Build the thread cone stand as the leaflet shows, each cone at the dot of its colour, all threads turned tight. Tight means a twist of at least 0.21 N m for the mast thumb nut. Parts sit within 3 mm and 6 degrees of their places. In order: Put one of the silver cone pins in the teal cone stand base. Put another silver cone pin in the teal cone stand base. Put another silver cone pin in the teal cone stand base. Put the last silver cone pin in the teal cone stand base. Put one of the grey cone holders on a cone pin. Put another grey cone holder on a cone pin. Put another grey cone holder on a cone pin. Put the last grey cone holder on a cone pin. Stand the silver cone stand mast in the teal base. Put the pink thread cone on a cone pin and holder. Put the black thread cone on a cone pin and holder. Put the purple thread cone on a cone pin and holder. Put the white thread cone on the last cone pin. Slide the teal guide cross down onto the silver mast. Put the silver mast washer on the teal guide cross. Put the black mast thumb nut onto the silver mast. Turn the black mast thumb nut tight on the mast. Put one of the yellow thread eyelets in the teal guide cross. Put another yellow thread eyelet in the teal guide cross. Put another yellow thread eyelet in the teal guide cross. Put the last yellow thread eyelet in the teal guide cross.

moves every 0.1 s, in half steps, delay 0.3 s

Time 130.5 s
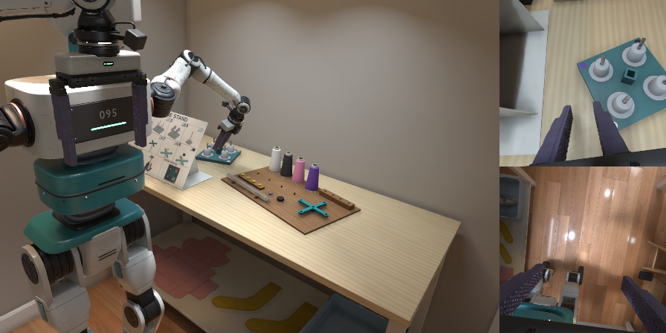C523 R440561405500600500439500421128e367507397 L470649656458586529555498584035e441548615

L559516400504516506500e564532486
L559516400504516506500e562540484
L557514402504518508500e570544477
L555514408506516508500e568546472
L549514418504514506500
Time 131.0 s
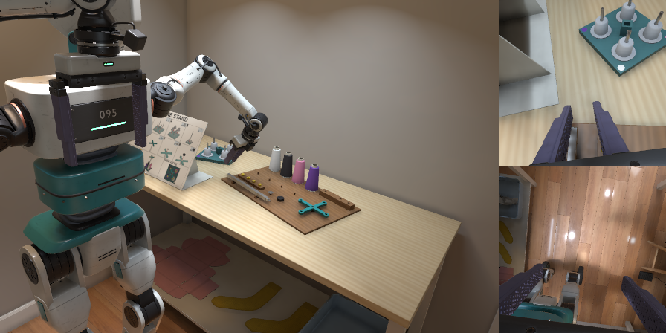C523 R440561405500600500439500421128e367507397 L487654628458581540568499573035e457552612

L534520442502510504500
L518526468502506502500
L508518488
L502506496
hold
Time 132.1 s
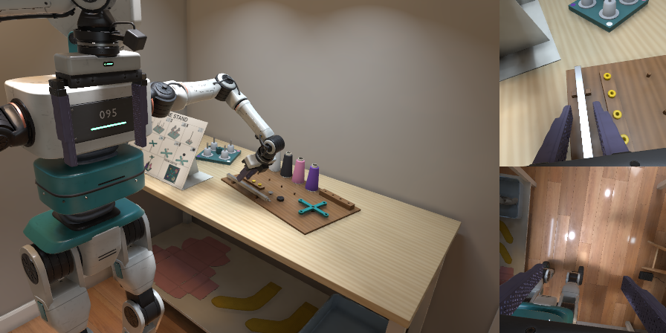C523 R440561405500600500439500421128e367507397 L501661603460577550578500562035e477566603

L500510500
L500510500
L500512500
L500512500
L500510500
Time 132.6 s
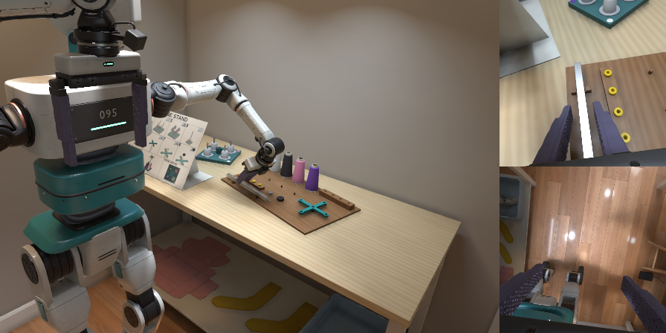C523 R440561405500600500439500421128e367507397 L501663603460577550578500562035e478567602

L500510500
L500510500
L500510500
hold
hold
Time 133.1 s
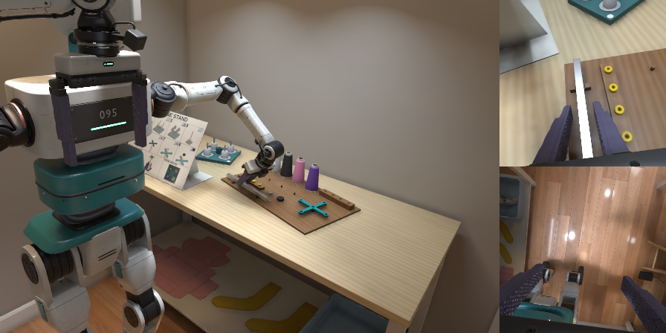C523 R440561405500600500439500421128e367507397 L501666603460577550578500562035e479568601

L500500500500500500466
hold
hold
hold
hold
hold
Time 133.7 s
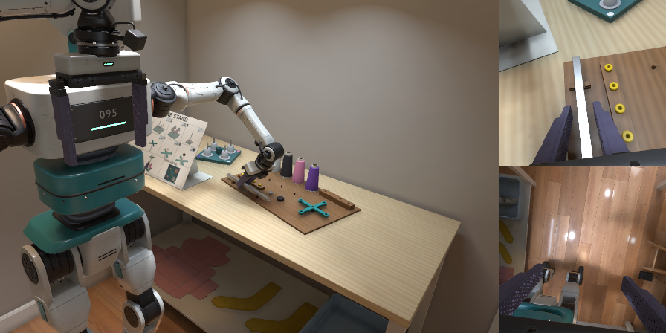C523 R440561405500600500439500421128e367507397 L501668603460577550578500562035e480568601

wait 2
L500472500
L498444504502498498500
L496440522508486490500
L492450542516474482500
L492460554520468476500
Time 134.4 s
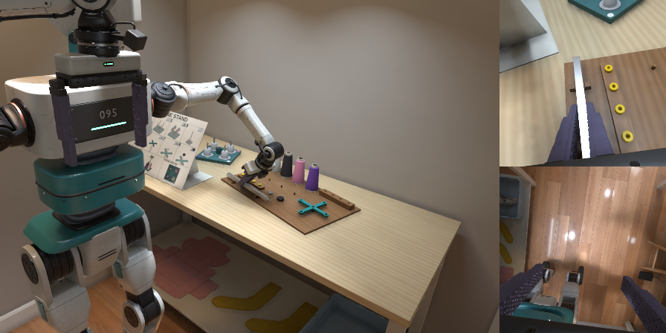C523 R441561405500600500439500421128e367507397 L501665603460577550578500562013e479568601

L492464560522466474500
L490464560522466476500
L490466560522466476500
L490466560522466474500e464486516
L492466560522466474500e466488514
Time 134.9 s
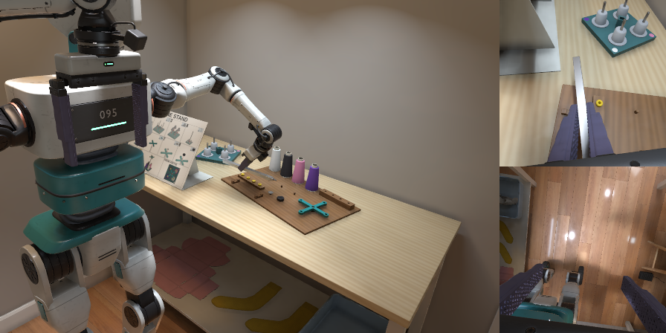C523 R440561405500600500439500421128e367507397 L500652614462576552559478577013e469560607

L490466560522466474500
L490464560522466474500
L490464560522466474500
L490466560522468474500
L488468560522468474500
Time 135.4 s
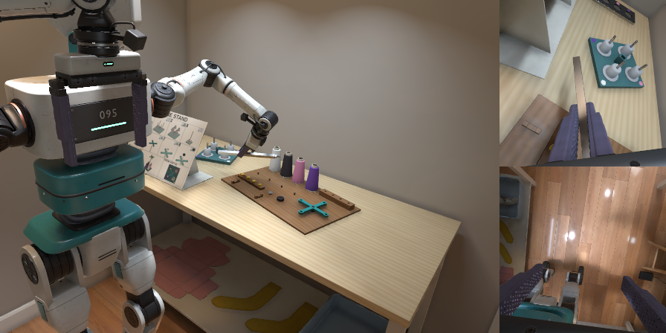C523 R440561405500600500439500421128e367507397 L497642631462575555522450584013e460554611

L486470560522466474500
L482474560522466476500
L480478558522466474500e478498506
L480482550522468472500e474502508
L480486544522468472500e476500506
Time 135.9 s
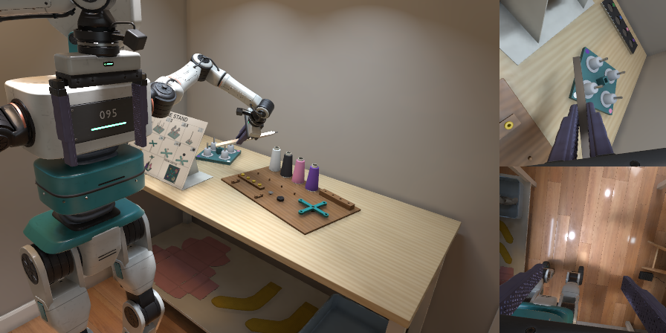C523 R440561405500600500439500421128e367507397 L493633648462572558481433572013e452550613

L482488542522468470500e480496504
L482490540522470470500
L480492538520470470500
L478494538520468470500
L476496538522468470500
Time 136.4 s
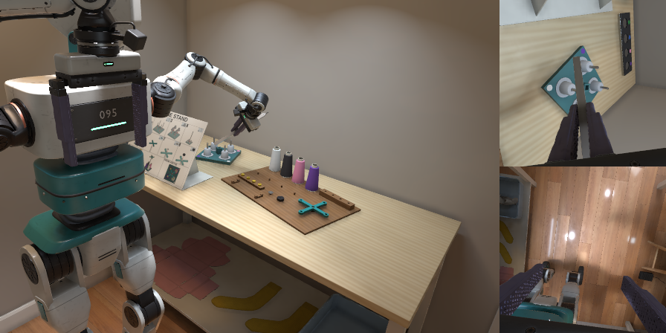C523 R440561405500600500439500421128e367507397 L488629662462570560443431544013e446549614

L474496540522470472500
L474498538520470470500e476506504
L474498538520470470500e476514506
L474498538522470470500
L474498538522468470500
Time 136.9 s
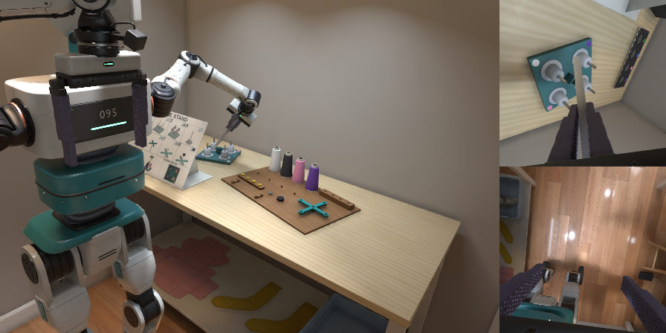C523 R440561405500600500439500421128e367507397 L481627673463568563416446510013e440549615

L472498538522468470500
L472498538520470470500
L472498538520470472500
L476502534520470472500
L484516524514478480500
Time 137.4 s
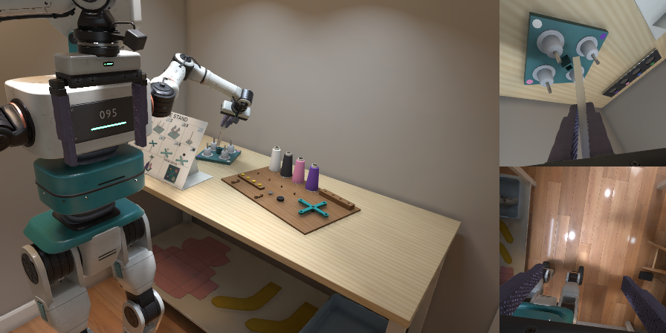C523 R440561405500600500439500421128e367507397 L474627684464566566407475474013e434552616

L490526514508490490500
L498520506
L500506500
L500498498500500500500
hold
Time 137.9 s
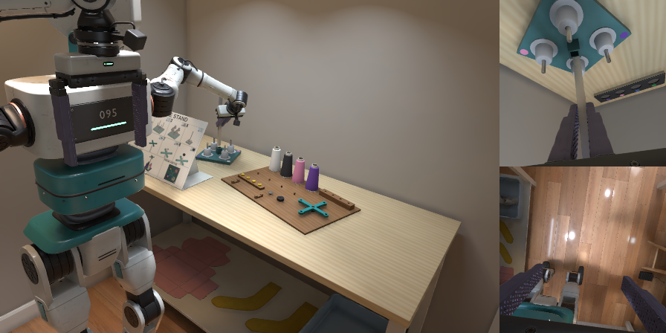C523 R440561405500600500439500421128e367507397 L468631692463564567413500451013e432555617

L500500500
L500504500500498500500e504510502
L502508500e506512502
L502510500e502506500
L500510500e504508502
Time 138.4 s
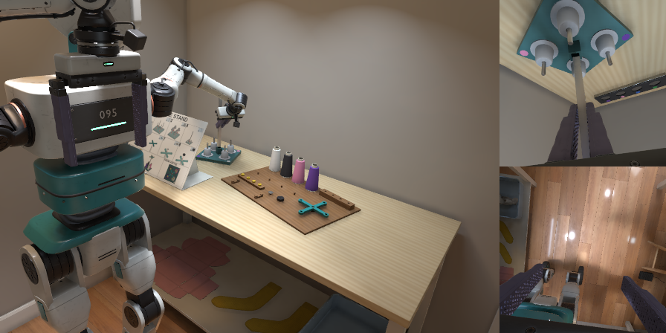C523 R440561405500600500439500421128e367507397 L468631692463564567413500451013e432556617

L500510500
L500510500
L500510500
L500508500
L500506500
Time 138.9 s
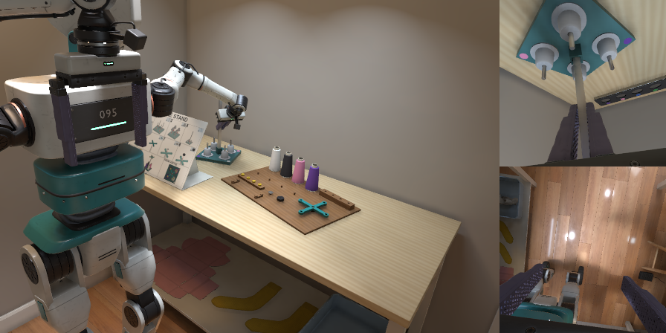C523 R440561405500600500439500421128e367506397 L468634692462564567413501451013e433558617

hold
hold
hold
L500514500
L500528500
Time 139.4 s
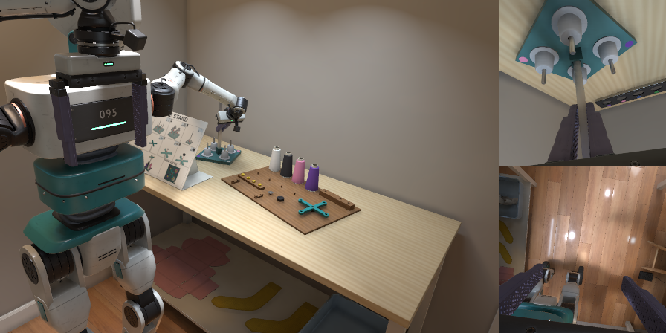C523 R440561405500600500439500421128e367507397 L468637692462564567413500451013e434559617

L500528500
L500520500
hold
L500510500
hold
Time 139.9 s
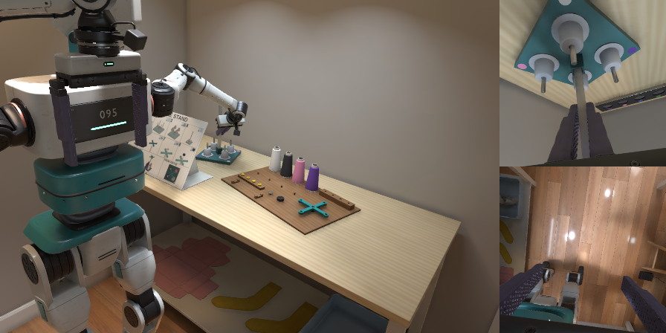C523 R440561405500600500439500421128e367507397 L468641692462564567413500451013e435561617

hold
L500502502500500500500
hold
hold
hold
L500500500
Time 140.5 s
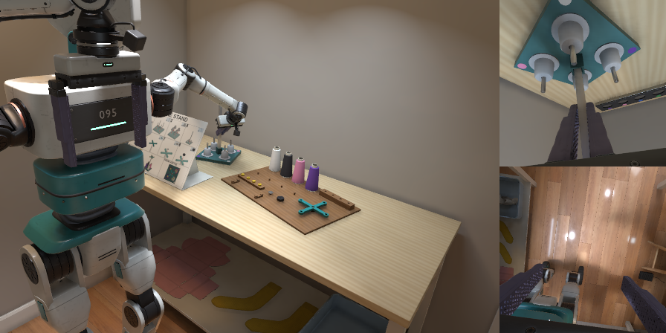C523 R440561405500600500439500421128e367507396 L468641692462564567413500451013e436561617

hold
hold
hold
L500500500500500500521
hold
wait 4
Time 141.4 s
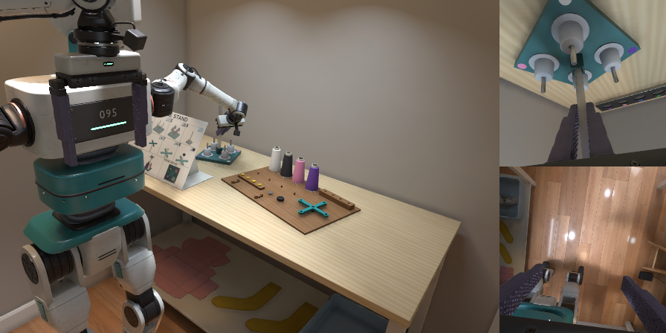C523 R440561405500600500439500421128e367507397 L468641692462564567413501451024e435561617

hold
L510486482
L522470462498498500528
L546466442490494494500
L573472429482490484500e514498498
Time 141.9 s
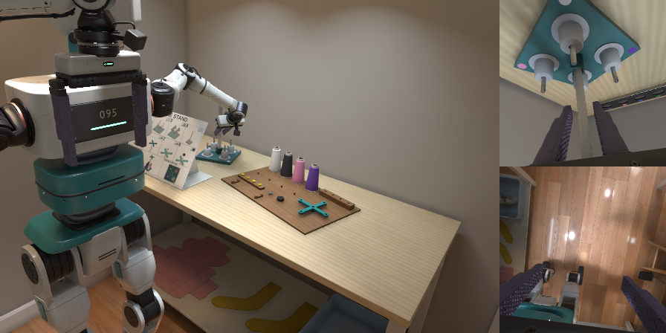C523 R440561405500600500439500421128e367507397 L468641692462564567413501450034e435561617

L593486421474486478500e528514498
L605498417470484474500e544522496
L609504415468482474500e556522492
L611502415466482474500e560528490
L611500417466482472500
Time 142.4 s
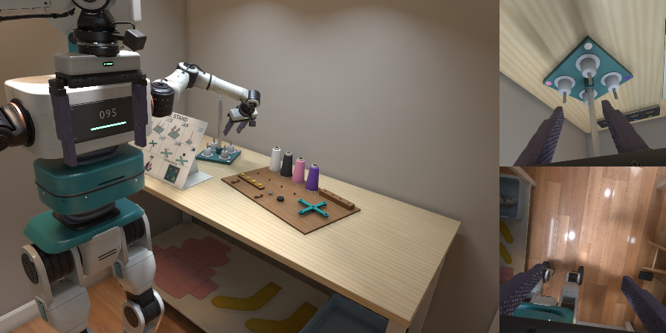C523 R440561405500600500439500421128e367507397 L487634673467578553418504443062e439559617

L611500417466482470500
L609498417468484472500
L607496421470484472500e552514480
L591496433474486476500e542514480
L568496448480490482500e532510484
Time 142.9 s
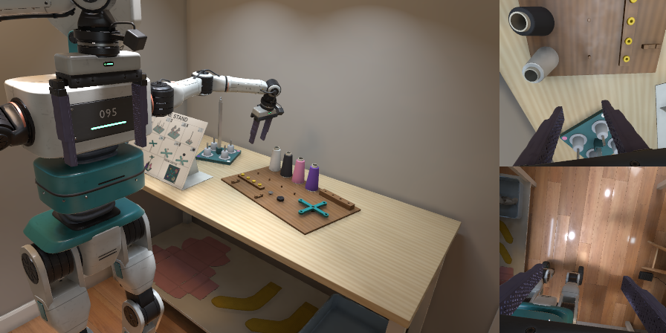C523 R440561405500600500439500421128e367506396 L518634649484597519430503428062e455565614

L536498472488494490500
L510500492
L502500500500500498500
hold
B501500500
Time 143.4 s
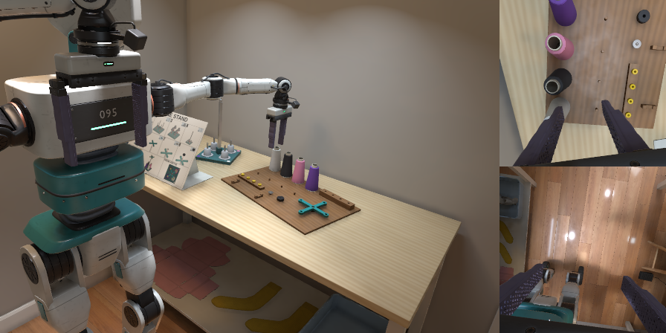C523 R440561405500600500439500421128e367506397 L536633635499600500438499421062e466568609

B510500500
B524500499
B537500498
B540500498
B534500498
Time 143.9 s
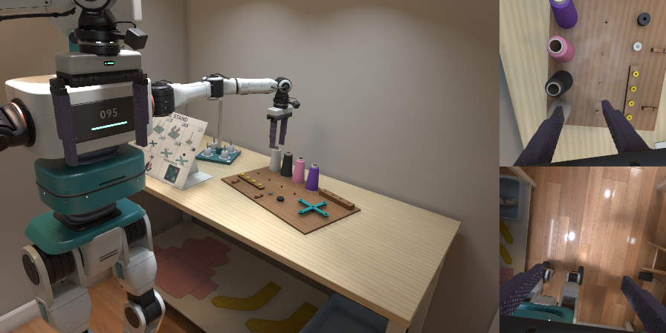C523 R442561404501600500439500421128e368506396 L538633634500600500438500421062e467568608

B519500499
hold
hold
hold
hold
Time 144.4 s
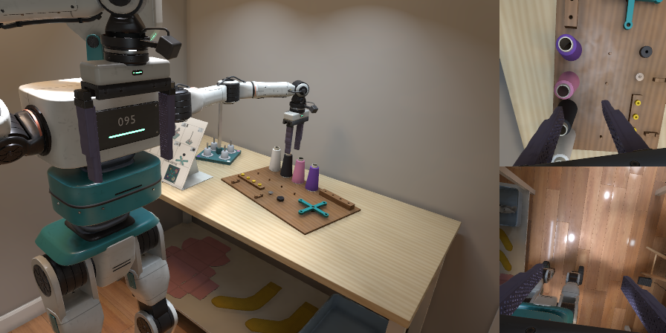C523 R456562393500600500438500421128e381507385 L553633622499600500438500422062e482568597

hold
hold
hold
hold
hold
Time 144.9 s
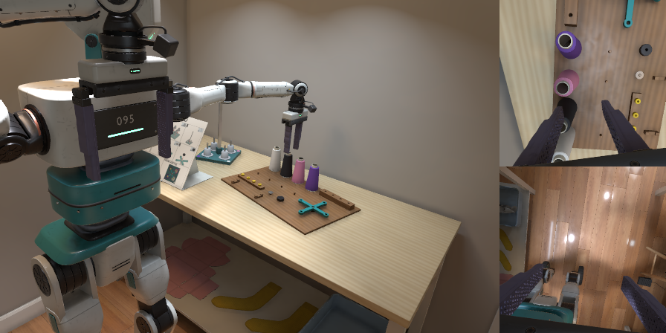C523 R455561394500600500438500421128e381506385 L552633623500600500438500422062e481568597

hold
Re498500500 Le500486500
Re498500500 Le500476500
Le500476498
Le500478498
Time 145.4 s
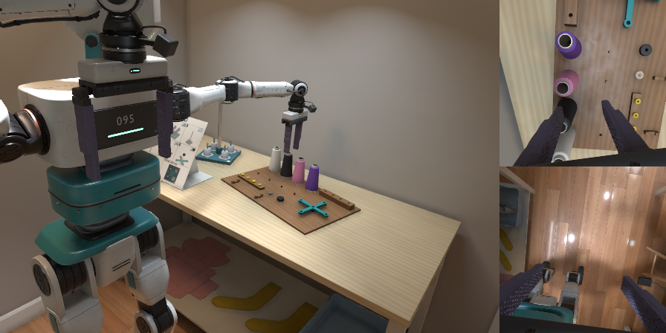C523 R455561394500600500438500421128e381506385 L552633623500600500438500422062e481568597

Le498478498
hold
Le502478496
hold
Le506480496
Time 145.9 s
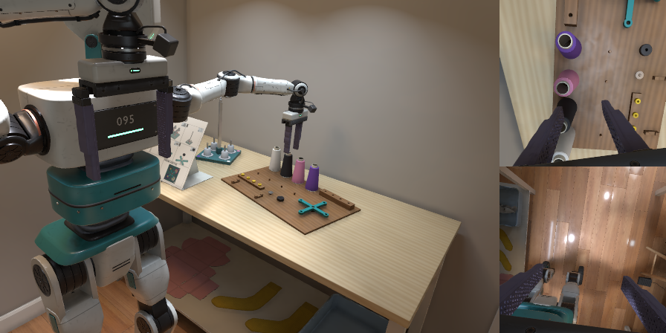C523 R455561394500600500438500421128e381507385 L552633623500600500438500422062e482562597

L500500500e504474494
Le506476494
Le506476492
Le508478492
Le508482492
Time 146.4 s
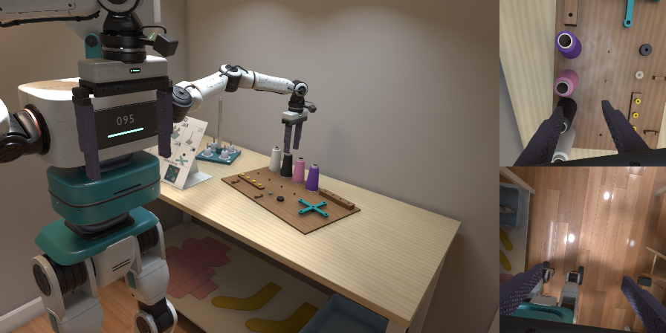C523 R455561394500600500438500421128e381506385 L552633623500600500438500422062e483556596

Le508478490
Le508480490
hold
hold
L518504502
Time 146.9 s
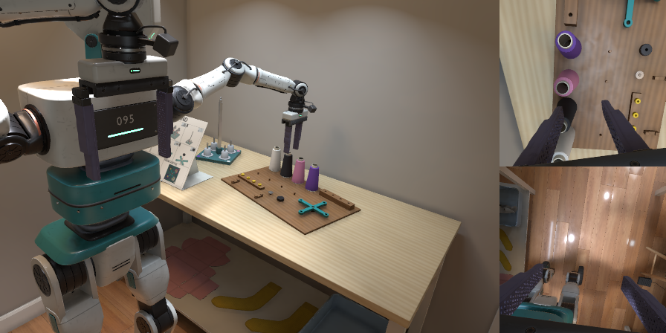C523 R455561394500600500438500421128e381506385 L552633623500600500438500422062e485550593

L534510504
L536512504
L532510504
L532508504502500498500
L526512502500500498500
